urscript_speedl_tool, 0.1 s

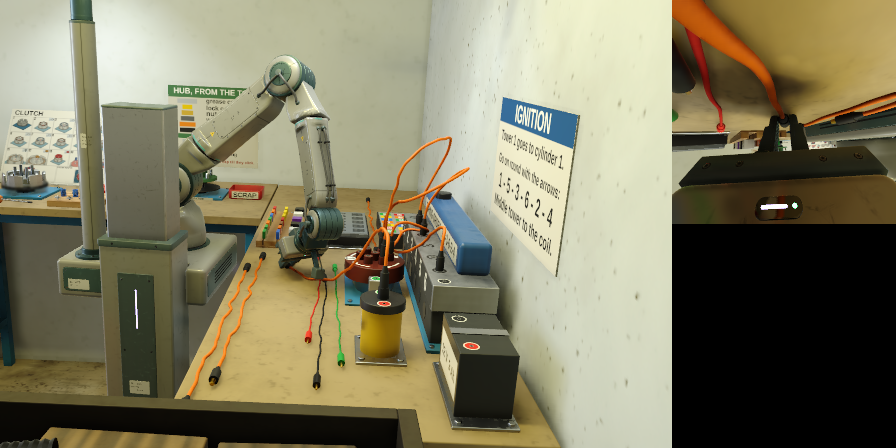R -100 497 1472, -41 64 65, -85 0 -53, 14. Base. Camera 512, 1 26 97, 100 -4 0

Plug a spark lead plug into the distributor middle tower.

speedl(in_tool([-0.064, -0.004, -0.074, -0.14, 0.30, -0.12]), a=5)
rq_move(255)
set_base([0.000, 0.000, 0.00])
